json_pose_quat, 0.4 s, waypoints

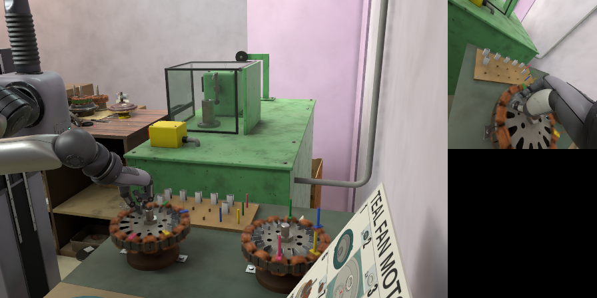R 428 -270 88, -3 19 -98, 78 61 10, 0, tips 13 31 105, 14 50 106, 5 36 60, -8 34 53. Base. Camera 712 -982 449, -13 94 -31, 99 13 -3
{"arm": {"position": [0.428, -0.270, 0.088], "rotation": [0.054, -0.431, -0.897, -0.081], "gripper": 0.000, "thumb": [0.013, 0.031, 0.105], "index": [0.014, 0.050, 0.106], "middle": [0.005, 0.036, 0.060], "ring": [-0.008, 0.034, 0.053]}, "base": [0.000, 0.000, 0.000]}

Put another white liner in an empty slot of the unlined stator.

{"arm": {"position": [0.428, -0.270, 0.083], "thumb": [0.013, 0.035, 0.104], "index": [0.014, 0.046, 0.105], "ring": [-0.008, 0.034, 0.054]}}
